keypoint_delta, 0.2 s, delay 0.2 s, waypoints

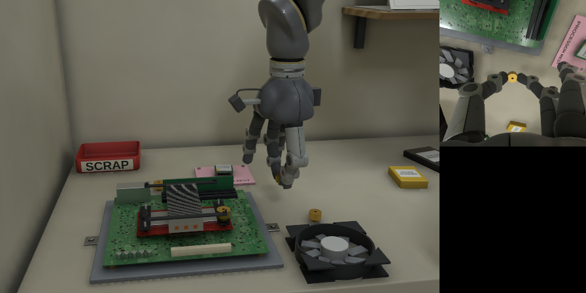R 112 325 766, 0 100 1, -29 -1 96, 16, tips 0 -21 175, 30 97 176, 0 18 177, -30 95 177. Base. Camera 398, 0 34 94, 100 0 0

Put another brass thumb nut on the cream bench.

R500537499496500515504500488t500512495i500500500m500481493r500500500 B500500501
